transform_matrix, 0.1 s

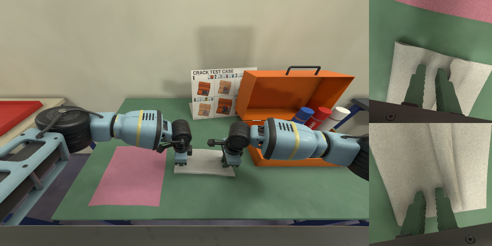R 431 -185 17, 2 1 -100, 100 0 2, 15. L 439 15 17, 1 1 -100, 100 -1 1, 15. Base. Head 0 44. Camera 148 0 549, 72 0 -70, 0 -100 0
right matrix: -0.004 1.000 0.023 0.431 1.000 0.004 0.015 -0.185 0.015 0.023 -1.000 0.017; gripper: 0.015
left matrix: 0.010 1.000 0.008 0.439 1.000 -0.010 0.009 0.015 0.009 0.008 -1.000 0.017; gripper: 0.015
base: 0.000 0.000 0.000
head: 0.001 0.769

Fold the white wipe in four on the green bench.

right matrix: -0.004 1.000 0.022 0.431 1.000 0.004 0.015 -0.185 0.015 0.023 -1.000 0.014
left matrix: 0.010 1.000 0.008 0.439 1.000 -0.010 0.009 0.015 0.009 0.008 -1.000 0.013
head: 0.001 0.770
